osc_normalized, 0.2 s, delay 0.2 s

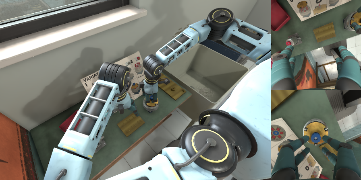R 390 82 104, 0 0 -100, -89 45 0, 33, tips 19 -25 131, 19 25 131, -19 24 131, -19 -24 131. L 344 277 196, 0 0 -100, -30 -95 0, 112, tips 19 67 131, 19 -66 131, -19 -66 131, -19 66 131. Base. Camera 99 391 684, 50 -38 -78, -59 -80 1

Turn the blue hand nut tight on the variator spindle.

[-0.028, -0.090, 0.187, 0.000, 0.000, 0.000, -0.70, 0.000, -0.148, 0.001, 0.000, 0.146, 0.001, 0.000, 0.147, 0.001, 0.000, -0.146, 0.001, 0.000, 0.000, 0.000, 0.000, 0.000, 0.000, -1.00, 0.000, 0.000, 0.000, 0.000, 0.000, 0.000, 0.000, 0.000, 0.000, 0.000, 0.000, 0.000, 0.000, 0.000, 0.000]
